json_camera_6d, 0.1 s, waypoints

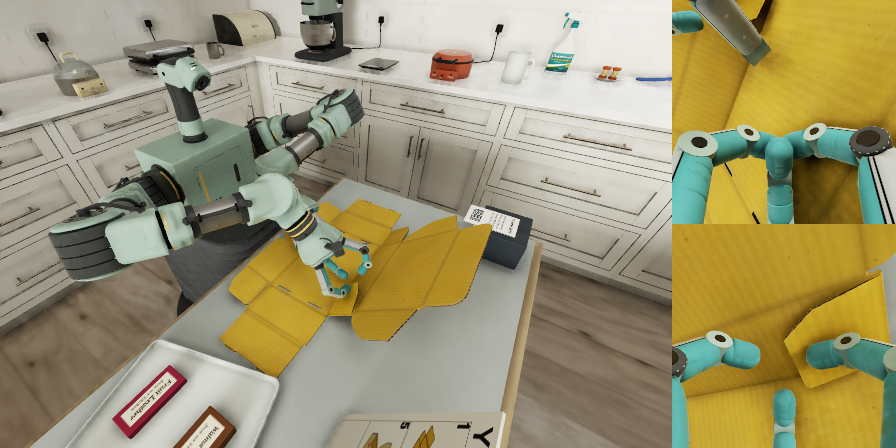R 35 119 640, 62 71 35, -79 58 21, 40, tips 0 -28 133, 24 13 133, -24 14 133. L -25 61 750, 58 82 -6, -82 57 -8, 0, tips 0 6 131, 4 -7 133, 8 1 120. Base. Camera 555, -1 -76 -64
{"right": {"position": [0.035, 0.119, 0.640], "rotation": [0.050, 0.406, -0.912, -0.787, 0.579, 0.214], "gripper": 0.040, "thumb": [0.000, -0.028, 0.133], "index": [0.024, 0.013, 0.133], "middle": [-0.024, 0.014, 0.133]}, "left": {"position": [-0.025, 0.061, 0.750], "rotation": [0.030, -0.095, -0.995, -0.817, 0.571, -0.079], "gripper": 0.000, "thumb": [0.000, 0.006, 0.131], "index": [0.004, -0.007, 0.133], "middle": [0.008, 0.001, 0.120]}, "base": [0.000, 0.000, 0.000]}

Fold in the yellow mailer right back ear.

{"right": {"position": [0.015, 0.106, 0.625], "rotation": [0.209, 0.486, -0.848, -0.736, 0.650, 0.191], "gripper": 0.040, "thumb": [0.000, -0.028, 0.133], "index": [0.024, 0.014, 0.133], "middle": [-0.024, 0.014, 0.133]}, "left": {"position": [-0.022, 0.070, 0.759], "rotation": [0.023, -0.074, -0.997, -0.807, 0.588, -0.062], "gripper": 0.000, "thumb": [0.000, 0.007, 0.131], "index": [0.000, -0.003, 0.129], "middle": [-0.001, -0.004, 0.131]}, "base": [-0.001, 0.000, 0.000]}
